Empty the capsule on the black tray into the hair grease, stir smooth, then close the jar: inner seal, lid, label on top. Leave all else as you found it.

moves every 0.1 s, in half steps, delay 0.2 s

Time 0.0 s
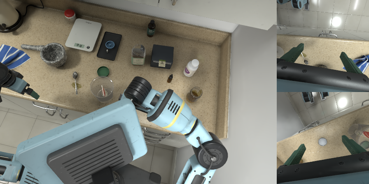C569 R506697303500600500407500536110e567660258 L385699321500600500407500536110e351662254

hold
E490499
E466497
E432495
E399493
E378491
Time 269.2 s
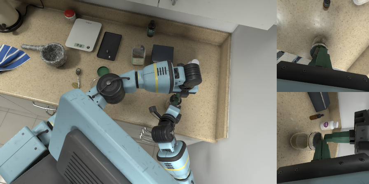C569 R556713320542543580519410539000e565723214 L559713326501600500600499496000e483667314

hold
hold
hold
hold
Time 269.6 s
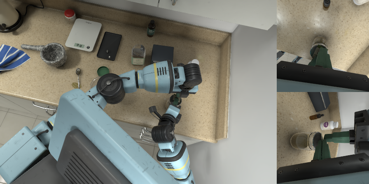C569 R556713320542543580519410539000e565723214 L559713326501600500600499496000e483667314

hold
hold
hold
hold
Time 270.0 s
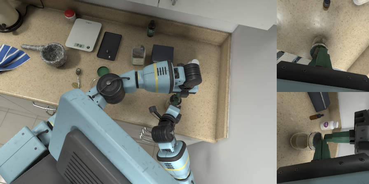C569 R556713320542543580519410539000e565723214 L559713326501600500600499496000e483667314

hold
hold
hold
hold
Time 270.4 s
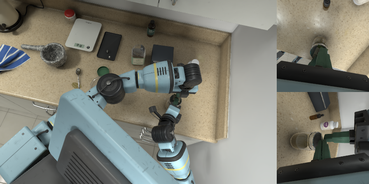C569 R556713320542543580519410539000e565723214 L559713326501600500600499496000e483667314

hold
hold
hold
hold
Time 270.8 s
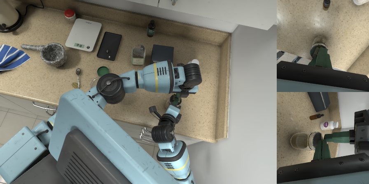C569 R556713320542543580519410539000e565723214 L559713326501600500600499496000e483667314

hold
hold
hold
L500502500
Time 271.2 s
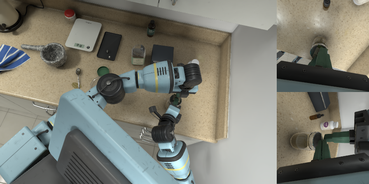C569 R556713320542543580519410539000e565723214 L559713326501600500600499496000e483667314

hold
L500504500
hold
L500502500
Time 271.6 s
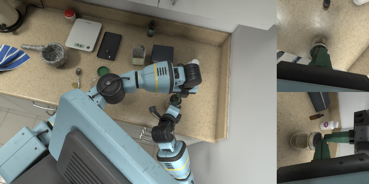C569 R556713320542543580519410539000e565723214 L559714325501600500600499496000e483667314

L500502500
hold
L500504500
hold
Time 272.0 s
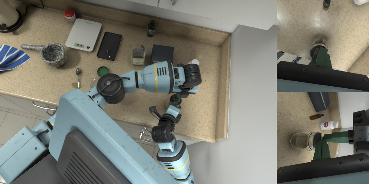C569 R556713320542543580519410539000e565723214 L559714325501600500600499496000e483667314

hold
L500502500
hold
hold
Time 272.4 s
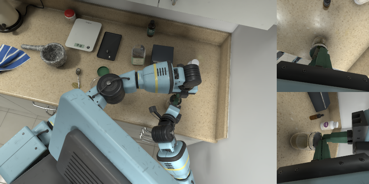C569 R556713320542543580519410539000e565723214 L559715325501600500600499496000e483668314

hold
hold
L500502500
hold
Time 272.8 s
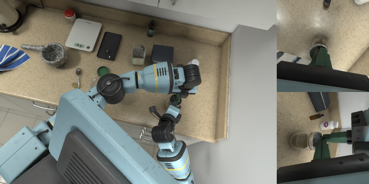C569 R556713320542543580519410539000e565723214 L559715325501600500600499496000e483668314

hold
hold
hold
L500502500
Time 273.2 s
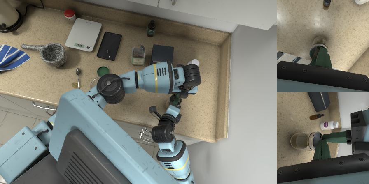C569 R556713320542543580519410539000e565723214 L559715325501600500600499496000e483668314

hold
hold
hold
hold
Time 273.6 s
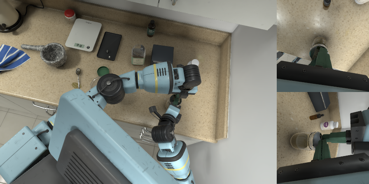C569 R556713320542543580519410539000e565723214 L559715325501600500600499496000e483668314

L500502500
hold
hold
hold
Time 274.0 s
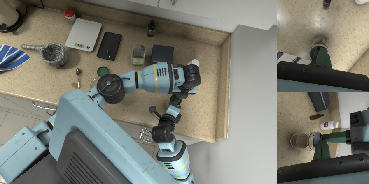C569 R556713320542543580519410539000e565723214 L559716325501600500600499496000e483668314

hold
L500502500
hold
L500504500
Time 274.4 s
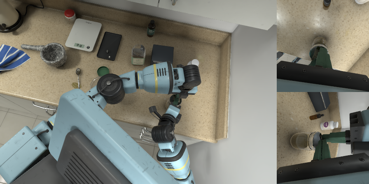C569 R556713320542543580519410539000e565723214 L559716325501600500600499496000e483668314

hold
L500502500
R500500500
hold
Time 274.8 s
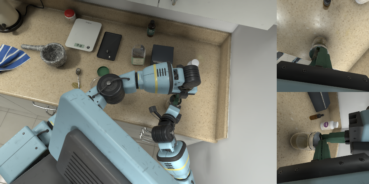C569 R556713320542543580519410539000e565723214 L559716325501600500600499496000e483668314

hold
hold
hold
hold
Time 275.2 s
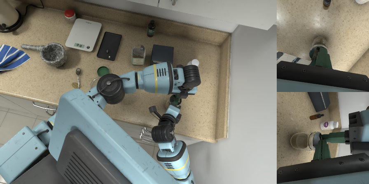C569 R556713320542543580519410539000e565723214 L559716325501600500600499496000e483668314

hold
hold
hold
hold
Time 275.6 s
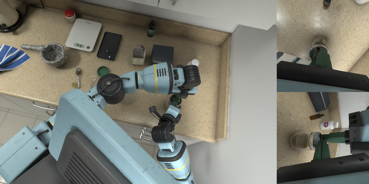C569 R556713320542543580519410539000e565723214 L559716325501600500600499496000e483668314

hold
hold
hold
hold
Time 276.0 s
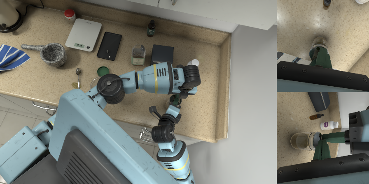C569 R556713320542543580519410539000e565723214 L559716325501600500600499496000e483668314

hold
hold
hold
hold
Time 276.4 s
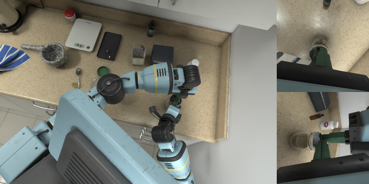C569 R556713320542543580519410539000e565723214 L559716325501600500600499496000e483668314

hold
hold
hold
hold
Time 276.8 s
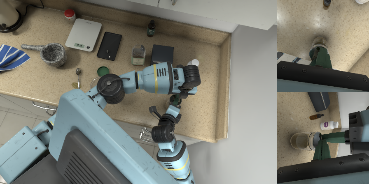C569 R556713320542543580519410539000e565723214 L559716325501600500600499496000e483668314

hold
hold
hold
hold
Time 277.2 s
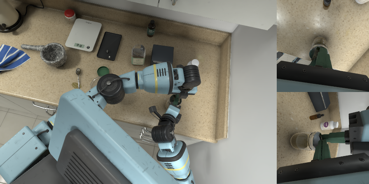C569 R556713320542543580519410539000e565723214 L559716325501600500600499496000e483668314

hold
hold
hold
hold
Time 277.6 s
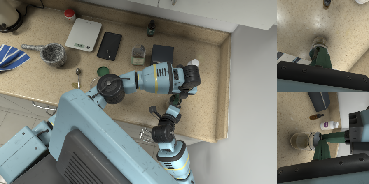C569 R556713320542543580519410539000e565723214 L559716325501600500600499496000e483668314

hold
hold
hold
hold
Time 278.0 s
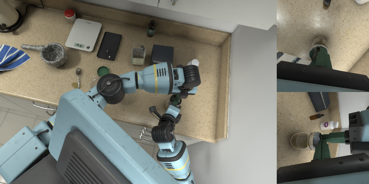C569 R556713320542543580519410539000e565723214 L559716325501600500600499496000e483668314

hold
hold
hold
hold
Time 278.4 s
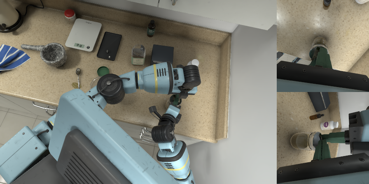C569 R556713320542543580519410539000e565723214 L559716325501600500600499496000e483668314

hold
hold
hold
hold
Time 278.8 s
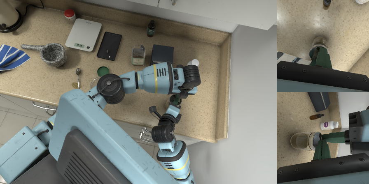C569 R556713320542543580519410539000e565723214 L559716325501600500600499496000e483668314

hold
hold
hold
hold
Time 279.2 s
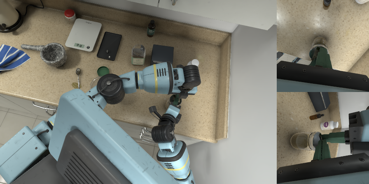C569 R556713320542543580519410539000e565723214 L559716325501600500600499496000e483668314

hold
hold
hold
L500504500
